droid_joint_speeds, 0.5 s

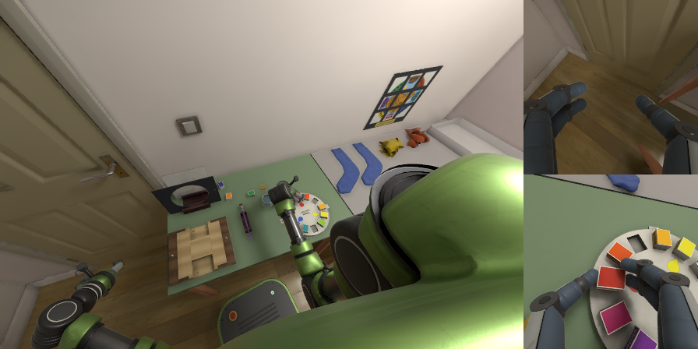R joints 7 -9 109 -30 -62 155, 446 -412 832, -11 -70 -70, -98 -5 20, 28, tips 0 -23 145, 12 20 146, -12 23 147. L joints 44 -12 121 44 -86 53, 451 447 881, 59 39 -71, 37 -91 -19, 61, tips 0 40 146, 12 -38 147, -12 -38 147. Torso joints 612. Base. Camera 100 -32 1610, 55 -27 -79, -43 -90 0

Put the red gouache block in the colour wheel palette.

[0.01, -0.01, -0.04, -0.01, 0.06, 0.04, 0.90, 0.000, 0.000, 0.000, 0.000, 0.000, 0.000, 0.000, 0.000, 0.000, 0.00, 0.00, 0.00, 0.00, 0.00, 0.00, 0.52, 0.000, 0.000, 0.000, 0.000, 0.000, 0.000, 0.000, 0.000, 0.000, 0.000, 0.000, 0.000, 0.000]
